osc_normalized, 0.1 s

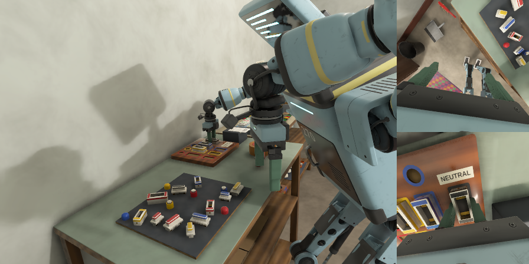R 421 -631 37, -1 0 -100, -57 -82 1, 33. L 346 259 267, 0 0 -100, 0 -100 0, 110. Base. Camera 488 774 539, 1 -95 -30, -100 2 -9

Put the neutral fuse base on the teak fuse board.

[0.002, -0.001, 0.000, 0.001, 0.003, -0.001, 1.00, 0.000, 0.000, 0.000, 0.000, 0.000, 0.000, -1.00, 0.000, 0.000, 0.000]
